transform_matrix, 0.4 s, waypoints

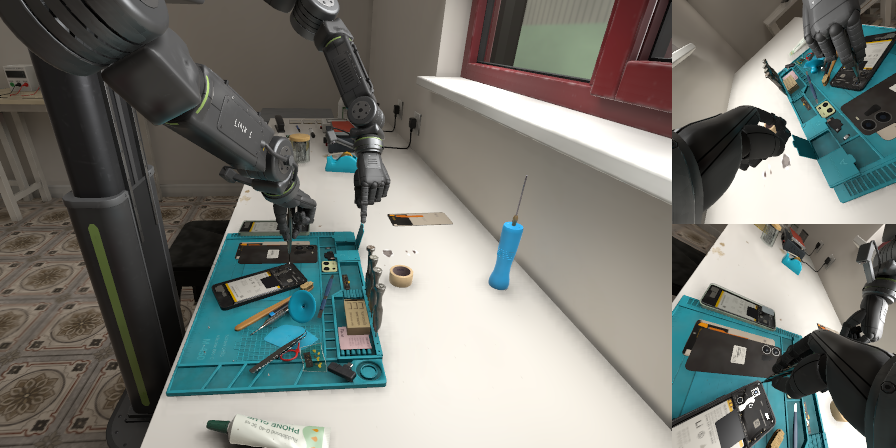R 280 -164 833, -6 -1 -100, 49 87 -4, 3, tips 12 32 104, 20 47 106, 5 48 105, -8 34 52, -18 34 47. L 434 -71 842, -6 0 -100, -13 99 1, 0, tips 28 -65 79, 24 -89 104, 5 -33 54, -8 -32 49, -18 -31 46. Base. Camera 324 -808 1180, 6 89 -45, 100 -6 2
right matrix: -0.872 0.485 -0.059 0.280 0.486 0.874 -0.009 -0.164 0.048 -0.036 -0.998 0.833; gripper: 0.003; thumb: 0.012 0.032 0.104; index: 0.020 0.047 0.106; middle: 0.005 0.048 0.105; ring: -0.008 0.034 0.052; little: -0.018 0.034 0.047
left matrix: -0.990 -0.126 -0.057 0.434 -0.126 0.992 0.003 -0.071 0.056 0.010 -0.998 0.842; gripper: 0.000; thumb: 0.028 -0.065 0.079; index: 0.024 -0.089 0.104; middle: 0.005 -0.033 0.054; ring: -0.008 -0.032 0.049; little: -0.018 -0.031 0.046
base: 0.000 0.000 0.000

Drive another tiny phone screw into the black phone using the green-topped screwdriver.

right matrix: -0.994 0.098 -0.051 0.279 0.100 0.995 -0.031 -0.162 0.048 -0.036 -0.998 0.833; gripper: 0.000; thumb: 0.013 0.036 0.103; index: 0.020 0.045 0.106; middle: 0.005 0.046 0.105; ring: -0.008 0.035 0.052
left matrix: -0.990 -0.126 -0.057 0.434 -0.126 0.992 0.002 -0.071 0.056 0.009 -0.998 0.842; index: 0.024 -0.092 0.102
